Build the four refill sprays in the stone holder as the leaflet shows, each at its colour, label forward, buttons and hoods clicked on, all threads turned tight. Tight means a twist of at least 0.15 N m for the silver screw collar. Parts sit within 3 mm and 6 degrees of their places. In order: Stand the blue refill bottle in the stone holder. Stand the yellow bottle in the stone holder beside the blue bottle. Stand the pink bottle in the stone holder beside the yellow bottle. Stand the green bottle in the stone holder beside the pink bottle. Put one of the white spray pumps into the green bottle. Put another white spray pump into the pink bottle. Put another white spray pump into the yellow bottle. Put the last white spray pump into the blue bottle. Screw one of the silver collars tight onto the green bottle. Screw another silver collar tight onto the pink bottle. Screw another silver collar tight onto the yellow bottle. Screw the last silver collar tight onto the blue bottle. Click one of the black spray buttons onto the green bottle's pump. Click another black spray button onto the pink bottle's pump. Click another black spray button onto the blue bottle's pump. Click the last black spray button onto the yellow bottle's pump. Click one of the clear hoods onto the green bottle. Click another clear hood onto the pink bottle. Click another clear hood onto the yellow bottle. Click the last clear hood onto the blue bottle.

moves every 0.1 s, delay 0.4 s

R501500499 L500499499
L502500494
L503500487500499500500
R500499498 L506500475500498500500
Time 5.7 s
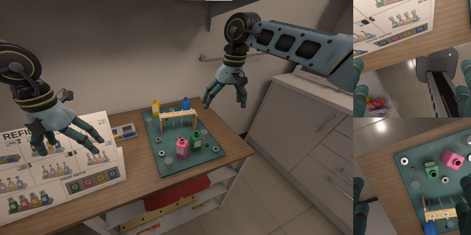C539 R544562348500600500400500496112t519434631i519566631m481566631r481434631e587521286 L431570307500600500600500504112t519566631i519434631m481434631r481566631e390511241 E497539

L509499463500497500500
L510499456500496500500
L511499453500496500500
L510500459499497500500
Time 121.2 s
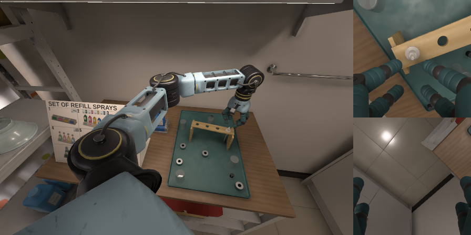C543 R627561256500600500443500582112t519434631i519566631m481566631r481434631e599519186 L567608358500600500423500564023t518519631i519480631m481482631r481519631e492556342 E555543

L499509499
hold
hold
hold
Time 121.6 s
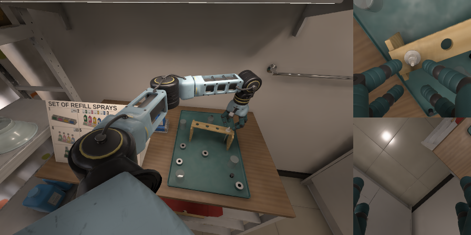C543 R627561256500600500443500582112t519434631i519566631m481566631r481434631e599519186 L567613358500600500423500564023t518519631i519480631m481482631r481519631e492558342 E555543

Lt500494500i500504500m500504500r500495500
hold
hold
Lt500494500i500504500m500504500r500495500
Lt500494500i500504500m500504500r500495500
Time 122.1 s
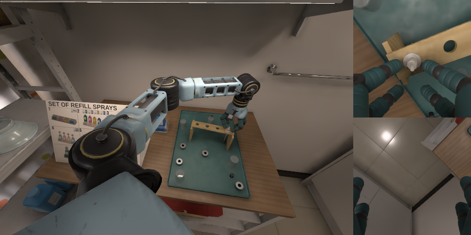C543 R627561256500600500443500582112t519434631i519566631m481566631r481434631e599519186 L567616358500600500423500564023t518519631i519480631m481482631r481519631e492559342 E555543

Li500504500m500504500r500495500
Lt500500499i500499500m500504500r500495500
Lm500504500r500495500
Lm500504500r500495500
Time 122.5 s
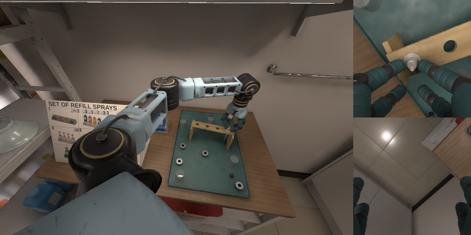C543 R627561256500600500443500582112t519434631i519566631m481566631r481434631e599519186 L567616358500600500423500564012t518513631i519484631m481485631r481514631e492559342 E555543

Lm500504500r500495500
Lm500504500r500497500
Li500501500m500501500r500499499
Lt500496499i500507498m500506497r500493497
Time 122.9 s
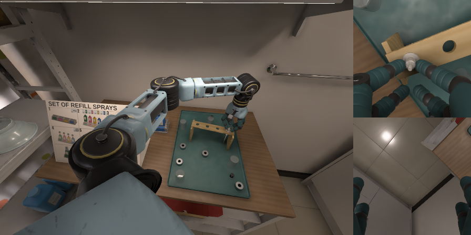C543 R627561256500600500443500582112t519434631i519566631m481566631r481434631e599519186 L567616358500600500423500564010t518511631i519484631m481490631r481509631e492559342 E555543

Lt500492497i500513495m500512494r500487493
L499498499t500490496i500516494m500516492r500483492
L499489499i500515494r500484492
L499479499t500491496
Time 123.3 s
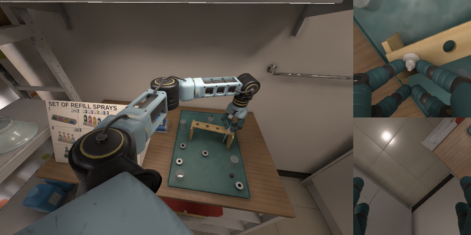C543 R627561256500600500443500582112t519434631i519566631m481566631r481434631e599519186 L567616358500600500423500564011t518511631i519484631m481492631r481506631e492559342 E555543

L499468499
L499461499e502483500
L499457499e505480500
L499456498
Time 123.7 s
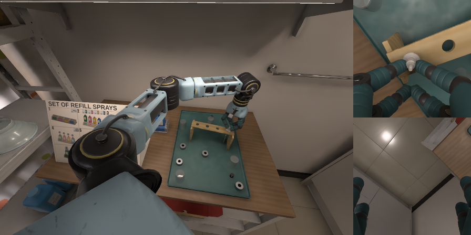C543 R627561256500600500443500582112t519434631i519566631m481566631r481434631e599519186 L567614358500600500423500564006t518510630i519487630m481493631r481504631e492559342 E555543

L500457498
L498458499
L487467504
L473478509
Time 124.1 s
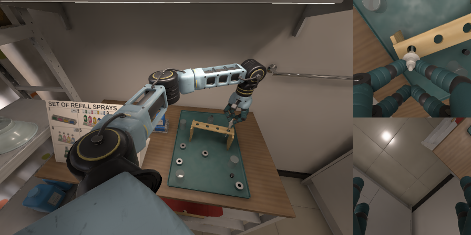C543 R627561256500600500443500582112t519434631i519566631m481566631r481434631e599519186 L567599358500600500423500564006t518510630i519487630m481493631r481504631e492552342 E555543

L457488515
L446493519
L438495522
L435496523
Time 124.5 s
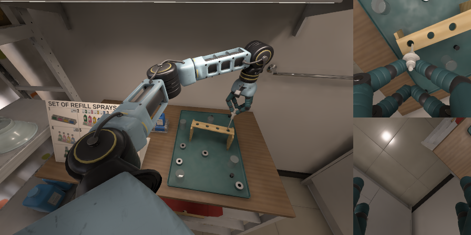C543 R627561256499600500443500582112t519434631i519566631m481566631r481434631e599519186 L565588359500600500423500564006t518510630i519487630m481493631r481504631e492548342 E555543

L433497524
L433497523
L433497523
L433497523
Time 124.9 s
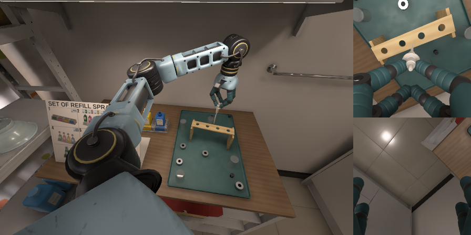C543 R627561256500600500443500582112t519434631i519566631m481566631r481434631e599519186 L544585367501600500423501564006t518510630i519487630m481493631r481504631e472548345 E555543

L433497524
L433497524
L433498524
L434499523
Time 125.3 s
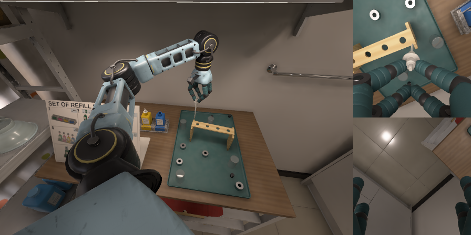C543 R628561256499600500443500582112t519434631i519566631m481566631r481434631e599519186 L524584374501600500423501564006t518510630i519487630m481493631r481504631e458549344 E555543

L439501521
L447504517
L460509513
L473512508
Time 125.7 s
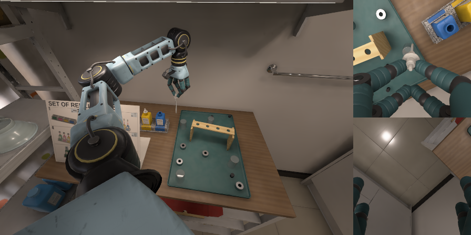C543 R628561256500600500443500582112t519434631i519566631m481566631r481434631e599519186 L502584383501600500423501564006t518510630i519487630m481493631r481504631e444549339 E555543

L486509504
hold
hold
hold
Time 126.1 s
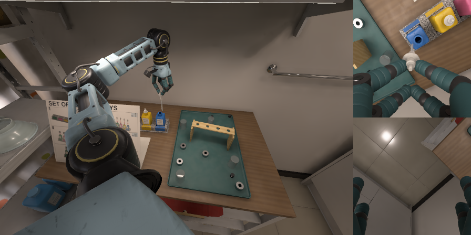C543 R628561256500600500443500582112t519434631i519566631m481566631r481434631e600519186 L485586390501600499423501564006t518510630i519487630m481493631r481504631e435550335 E555543

hold
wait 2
L500499498
hold
hold
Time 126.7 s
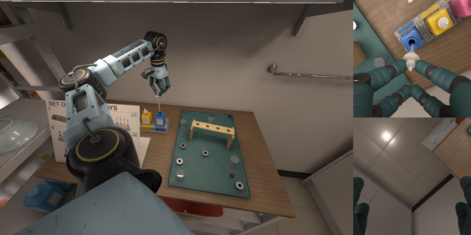C543 R628561256500600500443500582112t519434631i519566631m481566631r481434631e599519186 L482588391500600500423500564006t518510630i519487630m481493631r481504631e433550334 E555543

L500505499499500500500
L500513500498500500500
L500524500
L500532499
L499536498
L499535498
L499530498
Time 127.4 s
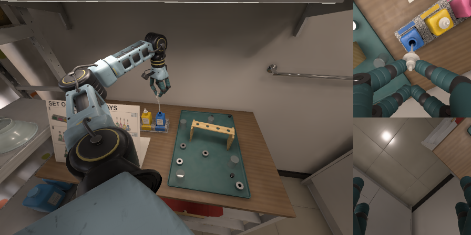C543 R628561256500600500443500582112t519434631i519566631m481566631r481434631e599519186 L482590391500600499423501564006t518510630i519487630m481493631r481504631e434550334 E555543

L499525499
L500522499
L500520499
L500517498
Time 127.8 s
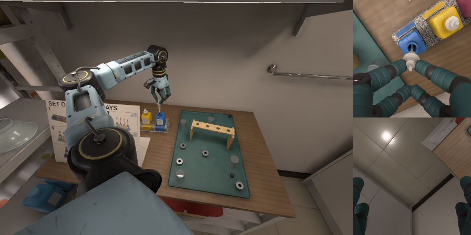C543 R628561256500600500443500582112t519434631i519566631m481566631r481434631e599519186 L482602391500600497423501564006t518510630i519487630m481493631r481504631e433550333 E555543

L499514498
L500511498
L500509499
hold
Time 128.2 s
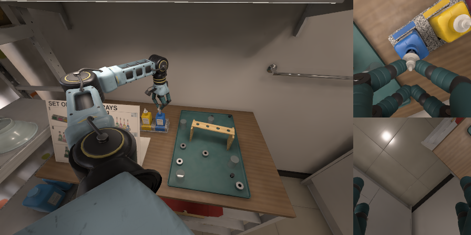C543 R628561256500600500443500582112t519434631i519566631m481566631r481434631e599519186 L482610391500600498423502564006t518510630i519487630m481493631r481504631e433551333 E555543

hold
hold
hold
Lt500495498i500507497m500508496r500492496
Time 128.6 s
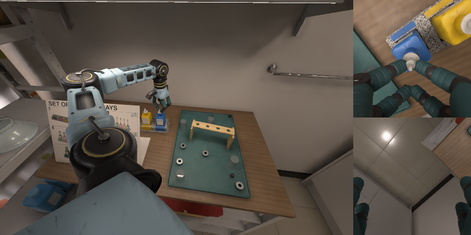C543 R628561256500600500443500582112t519434631i519566631m481566631r481434631e599519186 L482615391500600498423502564006t518510630i519487630m481493631r481504631e433551334 E555543

Lt500499500i500501500m500501500r500501500
Lt500502500i500498500m500498500r500502500
Lt500505500i500496500m500496500r500504500
Lt500510500i500491500m500489500r500513500
Lt500510500i500490500m500489500r500513500
Lt500506500i500495500
Li500501500
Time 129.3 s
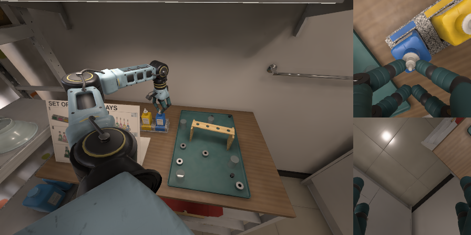C543 R628561256500600500443500582112t519434631i519566631m481566631r481434631e599519186 L482616391500600498423502564010t518511631i519485631m481492631r481507631e433551334 E555543

L499494498
L499486498
L500473499t500499501
L500459499
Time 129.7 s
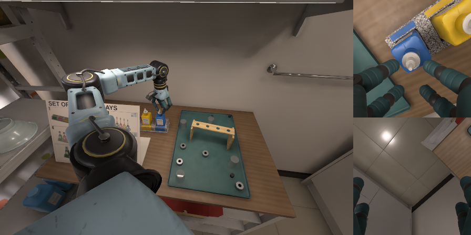C543 R628561256500600500443500582112t519434631i519566631m481566631r481434631e599519186 L482616391500600498423502564027t518521630i519477631m481482631r481518631e433551334 E555543

L500450493500499500500
L501447484500497500500e494499497
L502462471500495500500e488500492
L503487457500493500500e481503487
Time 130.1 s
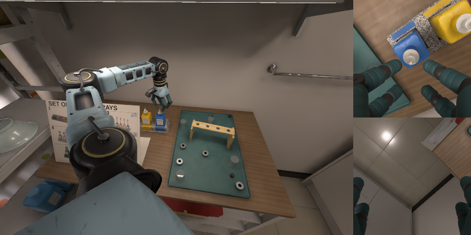C543 R628561256500600500443500582112t519434631i519566631m481566631r481434631e599519186 L482610391500600498423501564024t518520631i519480631m481480631r481520631e433551333 E555543

L505512449500492500500
L505529446499491500500
L507538447499491500500
L510542449499491500500
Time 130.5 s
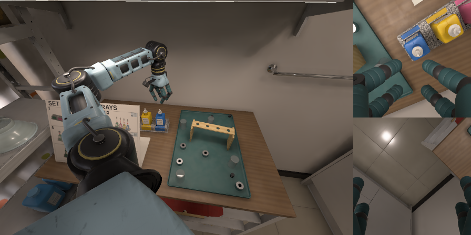C543 R628560256500600500443500582112t519434631i519566631m481566631r481434631e599519186 L483595383500600499420501560023t518520631i519480631m481480631r481520631e428550330 E555543

L515543452499490500500
L521544456499490499500
L529544462499490499500
L537543469500490499500
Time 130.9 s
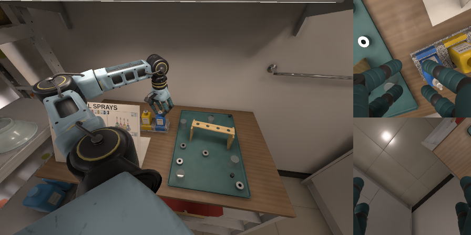C543 R628560256500600500443500582112t519434631i519566631m481566631r481434631e599519187 L485606366500600500414500551023t518520631i519480631m481480631r481520631e421550324 E555543

L542539477500490499500
L545534484500490499500
L541527491500492499500
L532520494500494499500
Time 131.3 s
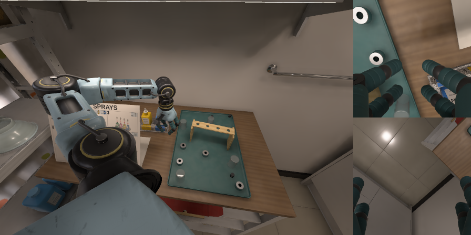C543 R628560257500600500443500582112t519434631i519566631m481566631r481434631e600519187 L493619354500600500409500542023t518520631i519480631m481480631r481520631e422550325 E555543

L522512497
hold
hold
hold
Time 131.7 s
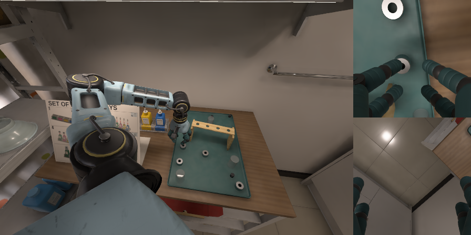C543 R628560256500600500443500582112t519434631i519566631m481566631r481434631e599519186 L507631350500600500405500532023t518520631i519480631m481480631r481520631e434553334 E555543

hold
L499508499
L498516500
L498520500500500501500
L498520500
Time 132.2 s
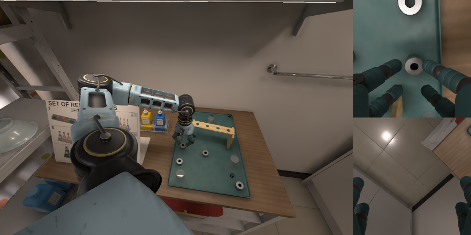C543 R628560256500600500443500582112t519434631i519566631m481566631r481434631e599519186 L511633349501600500405501530023t518520631i519480631m481480631r481520631e439554337 E555543

L499519499
L499516499
L499511498
hold
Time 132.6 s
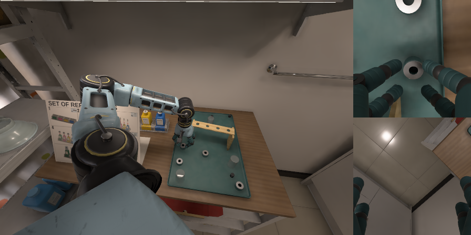C543 R628560256500600500443500582112t519434631i519566631m481566631r481434631e599519186 L511637350500600500405501530023t518520631i519480631m481480631r481520631e440555338 E555543

hold
hold
hold
Lt500494500i500504501m500505500r500495500
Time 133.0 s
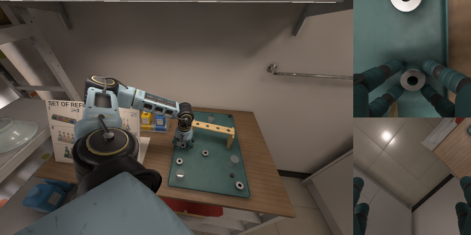C543 R628560256500600500443500582112t519434631i519566631m481566631r481434631e599519186 L511643350500600499405500530023t518520631i519480631m481480631r481520631e442556338 E555543

hold
Lt500494499r500495500
Lt500494500i500505500m500505500r500495500
Lt500494500i500506500m500505500r500495500
Lt501500500i500506500m500500501r500495500
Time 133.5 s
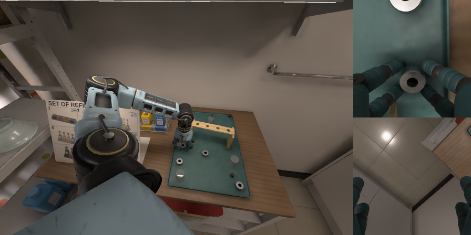C543 R628560256500600500443500582112t519434631i519566631m481566631r481434631e599519186 L510644350500600500405500530017t518516631i519482631m481483631r481517631e442556338 E555543

Li500501500m500499500r500495500
Lt500495498i500505498m500506498r500496498
Lt500490497i500511495m500512495r500490495
Lt500490497i500513495m500513495r500489495
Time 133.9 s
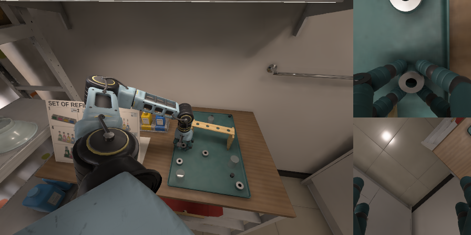C543 R628560256500600500443500582112t519434631i519566631m481566631r481434631e599519186 L510644350500600500405500530009t518511632i519486632m481486631r481513631e442556338 E555543

L500494499i500512494r500489495
L500485499i500512495
L500472499
L500458498m500511495r500489495
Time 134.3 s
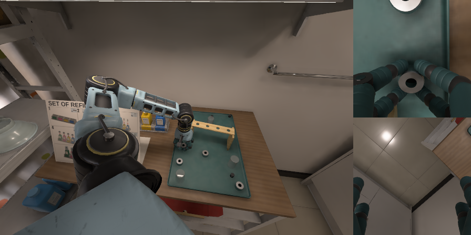C543 R628560256500600500443500582112t519434631i519566631m481566631r481434631e599519186 L510644350500600500405500530005t519509631i519488631m481487631r481511631e442556338 E555543

L499446499500499500500t499492496i500513494m500513494r500487494
L498438500i500515493m500514494r500486493
L492438507500496500500t499491496i500516493m500514494r500485493
L483442516500492500500
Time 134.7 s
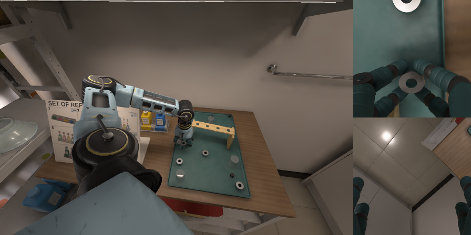C543 R628560256500600500443500582112t519434631i519566631m481566631r481434631e599519186 L511638350500600500405500530003t519508631i519489631m481488631r481510630e440555338 E555543

L473452527500487501500
Re500500500 L465464536500483501500i500515493r500486494e483499488
L459477542500480501500e485502488
L456487546500478500500
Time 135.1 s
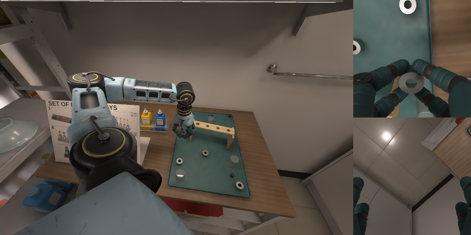C543 R628560256500600500443500582112t519434631i519566631m481566631r481434631e599519187 L508615352501600500403501526002t519508630i519489631m481489630r481510630e433551334 E555543

L453493546500477500500
L451495545500476500500
L448496542500476501500
L445496539501475501500
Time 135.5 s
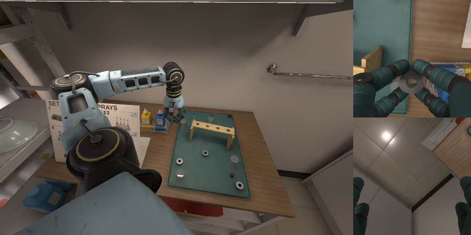C543 R628560256500600500443500582112t519434631i519566631m481566631r481434631e599519186 L497606364500600500400500507002t519508630i519489631m481489630r481510630e429551331 E555543

L442496534501475501500e491501493
L440496529501475501500e491501491
L437496523501475501500e490502490
L435496518501475501500e489501489
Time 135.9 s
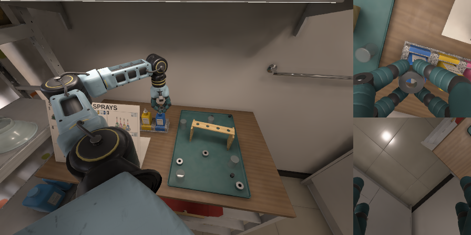C543 R628560256500600500443500582112t519434631i519566631m481566631r481434631e599519186 L478604381501600499403500476002t519508630i519489631m481489630r481510630e424551327 E555543

L434496513501476500500e489501488
L433496508501476500500e489500487
L432497505501476501500e490500488
L432498503501476501500e491500490
